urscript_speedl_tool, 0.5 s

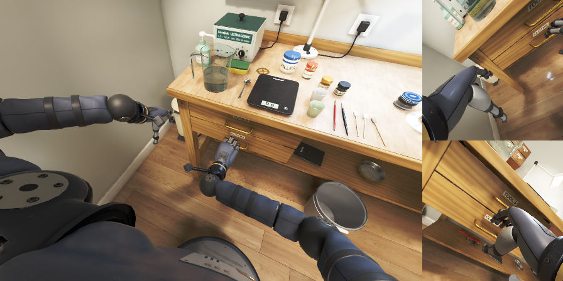R 67 604 412, 26 77 59, 31 -64 70, 61, tips 15 10 124, 21 85 125, 4 87 125, -12 84 122, -27 87 109. L -186 500 435, 0 100 0, -41 0 -91, 96, tips 16 12 123, 24 -106 124, 6 -106 125, -10 -41 66, -21 -39 60. Camera 672, 0 79 61, 100 0 0

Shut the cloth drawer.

speedl(in_tool([0.001, -0.008, -0.012, 0.00, 0.00, 0.00]), a=5) # right
rq_move(89) # right
set_thumb([0.000, 0.000, 0.000]) # right
set_index([0.000, 0.000, 0.000]) # right
set_middle([0.000, 0.000, 0.000]) # right
set_ring([0.000, 0.000, 0.000]) # right
set_little([0.000, 0.000, 0.000]) # right
speedl(in_tool([0.000, 0.000, 0.000, 0.00, 0.00, 0.00]), a=5) # left
rq_move(0) # left
set_thumb([0.000, 0.000, 0.000]) # left
set_index([0.000, 0.000, 0.000]) # left
set_middle([0.000, 0.000, 0.000]) # left
set_ring([0.000, 0.000, 0.000]) # left
set_little([0.000, 0.000, 0.000]) # left
